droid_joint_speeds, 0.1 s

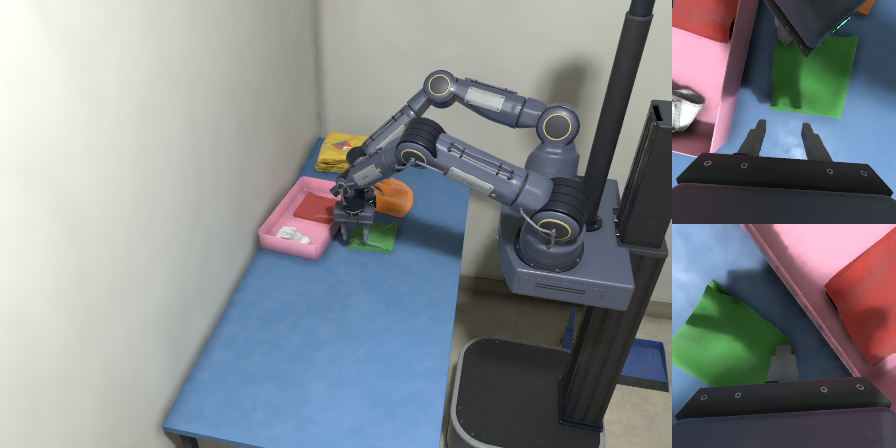R joints 8 79 20 60 -52 53 -17, 603 -127 16, 0 1 -100, 77 -64 0, 0. L joints -10 73 2 67 -17 42 -61, 580 14 68, 2 -19 -98, -99 -10 0, 50. Torso joints 592. Base. Camera 223 1352 1159, 24 -76 -60, -96 -27 -3

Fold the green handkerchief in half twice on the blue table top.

[-0.04, -0.11, -0.02, 0.10, 0.00, 0.02, 0.06, 0.86, -0.14, -0.08, -0.08, 0.21, -0.02, -0.06, 0.18, 0.57, 0.001, 0.000, 0.000, 0.00]
